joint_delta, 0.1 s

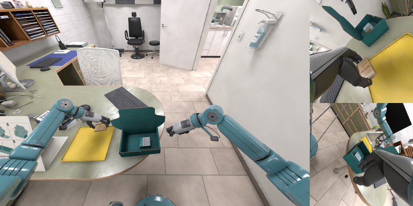R joints 35 36 -39 109 72 -71 -59, 431 -109 873, 23 10 -97, -13 99 7, 30, tips 15 24 124, 21 69 126, 4 69 125. L joints 36 38 -14 70 76 -83 -82, 507 346 820, 8 2 -100, -22 98 0, 64, tips 15 -8 124, 21 -87 125, 4 -88 125. Torso joints 316. Base. Camera 147 1 1376, 72 1 -70, 1 -100 0

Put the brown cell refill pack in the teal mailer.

R499501500503499500501501t500500500i500500500m500500500 L450516512587507500540485t501481498i500513499m500506500 B500500500
